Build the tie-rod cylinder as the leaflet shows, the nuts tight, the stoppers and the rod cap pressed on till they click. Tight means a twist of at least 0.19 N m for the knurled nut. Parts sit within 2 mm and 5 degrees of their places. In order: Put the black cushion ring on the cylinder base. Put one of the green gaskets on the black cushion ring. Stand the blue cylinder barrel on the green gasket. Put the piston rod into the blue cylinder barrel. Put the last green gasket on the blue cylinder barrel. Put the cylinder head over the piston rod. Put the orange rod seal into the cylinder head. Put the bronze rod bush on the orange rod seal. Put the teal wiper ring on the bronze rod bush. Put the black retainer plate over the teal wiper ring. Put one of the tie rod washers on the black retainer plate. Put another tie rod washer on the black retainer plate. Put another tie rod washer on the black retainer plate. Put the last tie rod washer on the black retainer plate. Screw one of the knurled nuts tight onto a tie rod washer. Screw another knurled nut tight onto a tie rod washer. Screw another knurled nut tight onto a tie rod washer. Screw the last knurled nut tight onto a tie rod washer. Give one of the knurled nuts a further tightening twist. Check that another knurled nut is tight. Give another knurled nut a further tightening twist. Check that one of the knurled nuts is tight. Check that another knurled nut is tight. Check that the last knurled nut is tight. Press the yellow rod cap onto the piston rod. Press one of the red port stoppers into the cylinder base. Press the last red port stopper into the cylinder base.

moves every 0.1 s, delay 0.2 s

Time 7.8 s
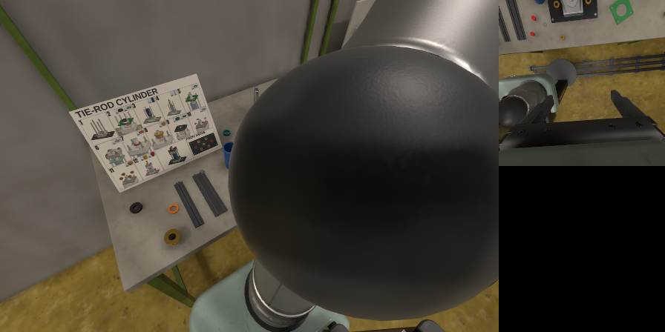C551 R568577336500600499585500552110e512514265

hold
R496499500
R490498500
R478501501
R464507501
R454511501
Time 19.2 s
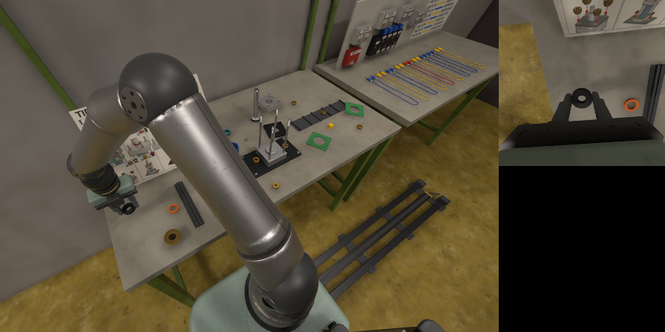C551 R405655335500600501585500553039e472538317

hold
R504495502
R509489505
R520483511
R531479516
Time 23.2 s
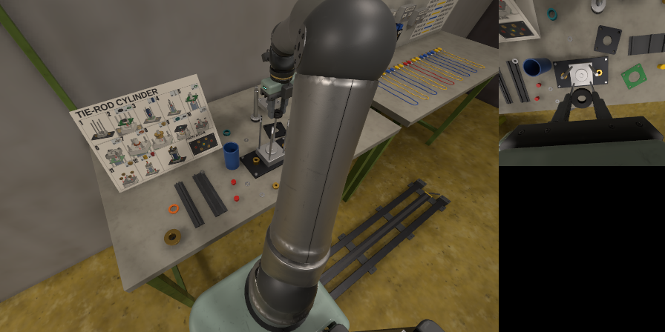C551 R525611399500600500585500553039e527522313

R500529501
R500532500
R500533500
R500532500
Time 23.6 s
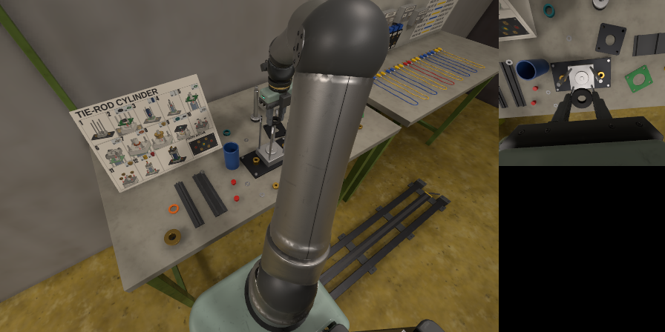C551 R525620399500600500585500553039e528524317

R500533500
R500533500
R500532500
R500530500
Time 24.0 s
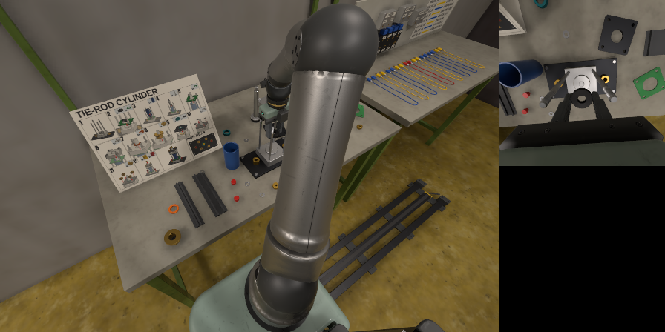C551 R525635399500600500585500553039e529527323

R500523500
R500515500
R500507500
hold
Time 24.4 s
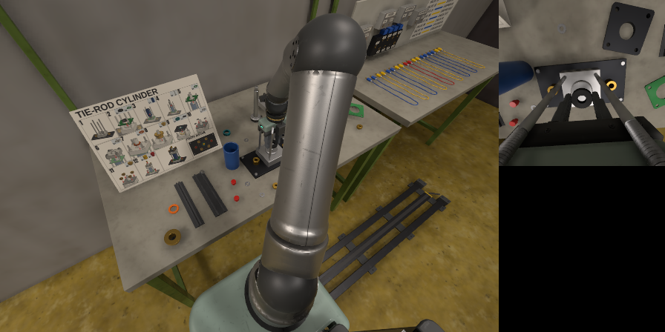C551 R525648399500600500585500553039e529531329

hold
hold
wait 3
R500501500
R500503500
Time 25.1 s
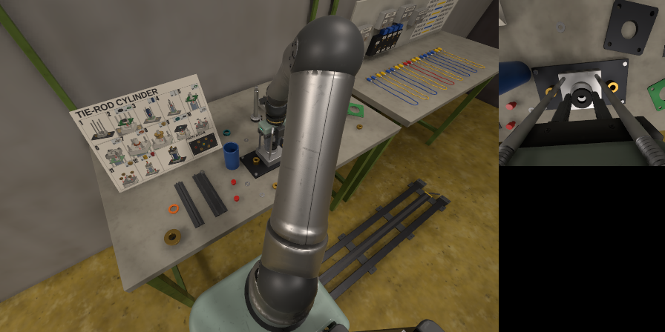C551 R525650399500600500585500553039e529532330

R500505500
R499505500
R499505500
R500504500
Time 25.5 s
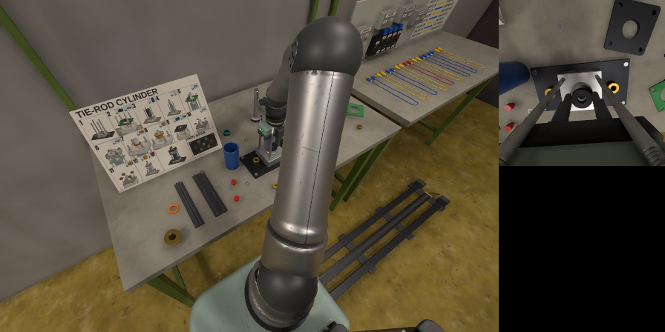C551 R525651399500600500585500553039e529532331

R500504500
R500503500
hold
hold
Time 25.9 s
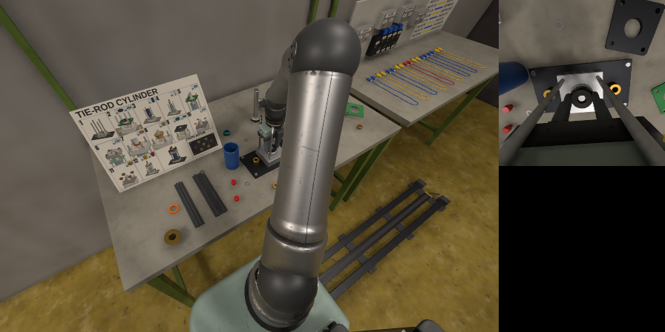C551 R525653399500600500585500553039e529533332

R500501500500500500515
R500501500500500500508
hold
hold
hold
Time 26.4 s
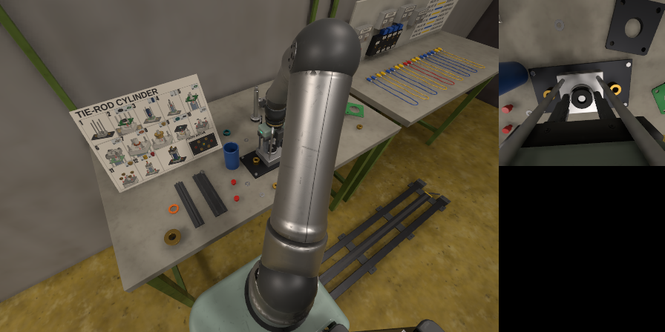C551 R525653399500600500585500553047e529533332

hold
R500494500
R500486500
R500473500
R500461500
R500453500
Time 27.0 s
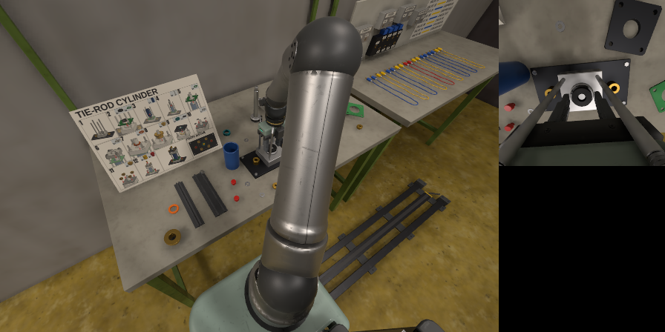C551 R525650399500600500585500553047e529532330

R501450500
R505449502
R511450504
R520455508
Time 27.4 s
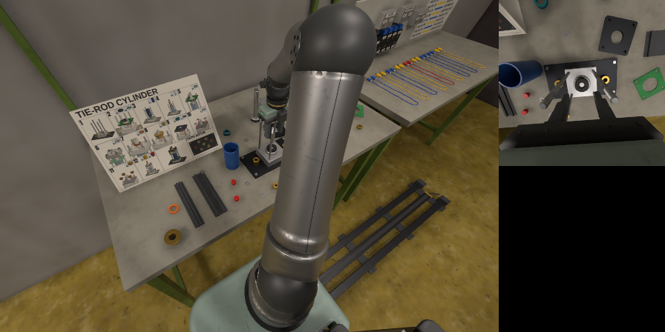C551 R525630399500600501585500553047e528526321

R529461512500498500540
R538472516500495500540e516506506
R543482518500492500540e520510513
R547494520500489500517
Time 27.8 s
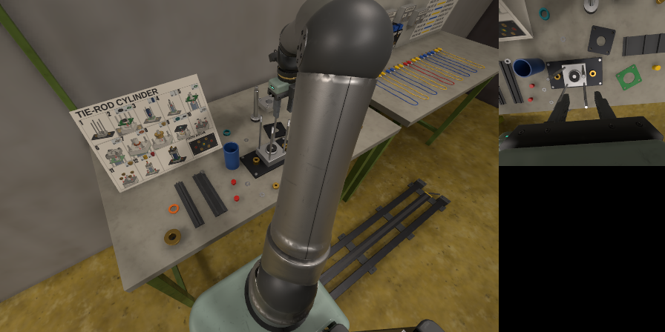C551 R533610403500600501584500554061e529523316

R547505520500488500500
R546516519500488499500
R543523518500488499500
R537530516500488500500
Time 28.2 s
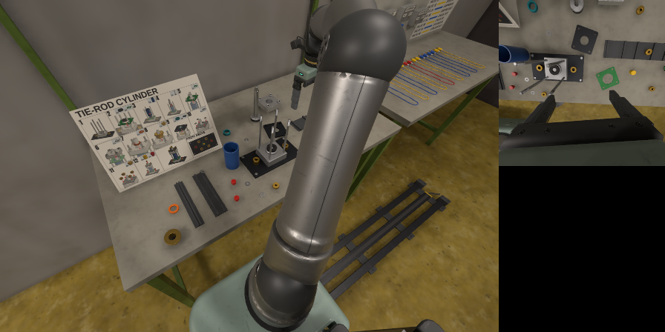C551 R553606411499600500575500566104e538529323

R533537514500488500500
R528542512500488499500
R523545510501489499500
R518548507501492500500
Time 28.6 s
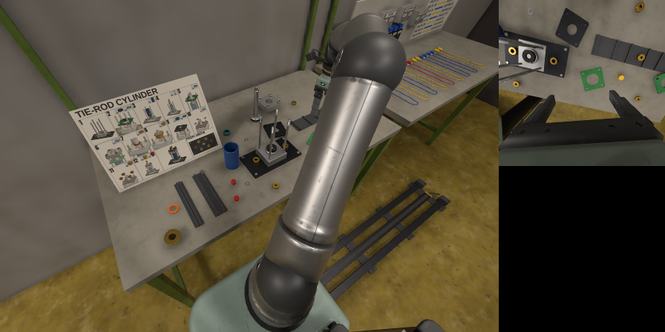C551 R570619418499600500562501579104e548538333

R514550505501495500500
R508547504500497500500
R504542502
R502531501
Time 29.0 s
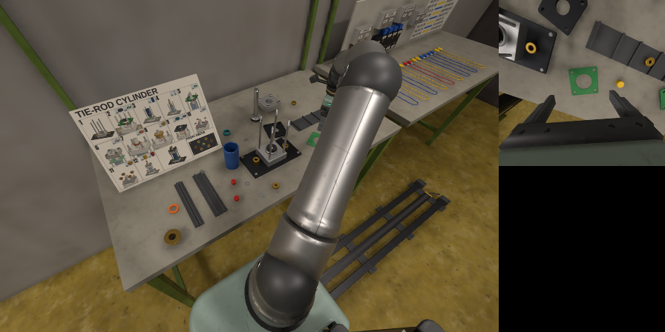C551 R579640421499600500551500586104e555548340

R501519501
R500508500
hold
hold
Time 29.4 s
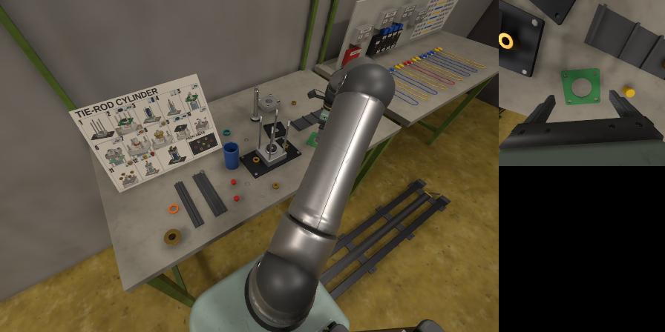C551 R580654422499600500550501587104e557555344

hold
hold
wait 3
R500506500
R499513500
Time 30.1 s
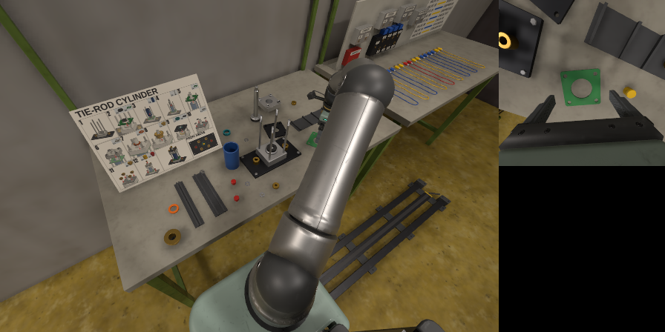C551 R580655421499600500550500587104e557555344

R499519500
R499520501
R500516500
R500510500
